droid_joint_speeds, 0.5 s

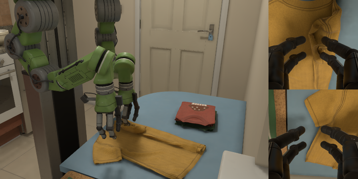R joints 1 -46 81 82 121 151 7, 391 -192 132, 7 5 -100, -36 93 2, 29, tips 18 -23 147, 18 23 146, -18 23 147, -18 -23 146. L joints -40 -33 58 88 113 153 64, 321 11 66, 1 4 -100, 0 100 4, 29, tips 18 22 147, 18 -22 146, -18 -22 146, -18 22 146. Torso joints 680. Base. Camera 861 -765 574, -51 78 -36, 84 55 0

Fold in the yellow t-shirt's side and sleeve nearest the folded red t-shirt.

[-0.02, -0.26, -0.12, 0.32, 0.02, -0.13, -0.03, 0.77, 0.000, 0.000, 0.000, 0.000, 0.000, 0.000, 0.000, 0.000, 0.000, 0.000, 0.000, 0.000, 0.03, -0.21, 0.33, 0.05, -0.15, 0.18, -0.18, 0.77, 0.000, 0.000, 0.000, 0.000, 0.000, 0.000, 0.000, 0.000, 0.000, 0.000, 0.000, 0.000, 0.000, 0.000, 0.000, 0.000]
